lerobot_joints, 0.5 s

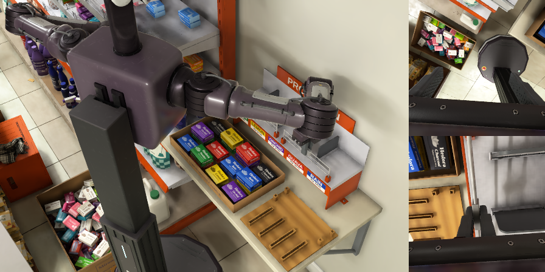R joints 84 81 -109 101 -65 -6 44, 384 -434 1009, 0 0 -100, 91 -41 0, 10. L joints 104 85 -127 140 -73 -17 142, 259 290 1058, 0 0 -100, 0 -100 0, 110. Torso joints 924. Base. Camera -718 -750 2240, 58 39 -72, 52 -86 -5
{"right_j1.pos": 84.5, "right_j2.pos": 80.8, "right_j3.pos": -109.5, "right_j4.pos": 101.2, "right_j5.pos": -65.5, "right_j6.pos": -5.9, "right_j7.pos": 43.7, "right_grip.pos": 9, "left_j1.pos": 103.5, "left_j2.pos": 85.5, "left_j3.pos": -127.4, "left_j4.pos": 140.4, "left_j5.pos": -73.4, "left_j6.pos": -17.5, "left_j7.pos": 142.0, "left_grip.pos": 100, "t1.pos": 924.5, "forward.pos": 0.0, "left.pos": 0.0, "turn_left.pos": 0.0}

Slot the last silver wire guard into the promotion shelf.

{"right_j1.pos": 84.1, "right_j2.pos": 80.6, "right_j3.pos": -109.7, "right_j4.pos": 101.1, "right_j5.pos": -64.9, "right_j6.pos": -6.0, "right_j7.pos": 43.7, "right_grip.pos": 44, "left_j1.pos": 103.6, "left_j2.pos": 85.5, "left_j3.pos": -127.3, "left_j4.pos": 140.4, "left_j5.pos": -73.5, "left_j6.pos": -17.4, "left_j7.pos": 142.0, "left_grip.pos": 100, "t1.pos": 924.0, "forward.pos": 0.0, "left.pos": 0.1, "turn_left.pos": 0.0}
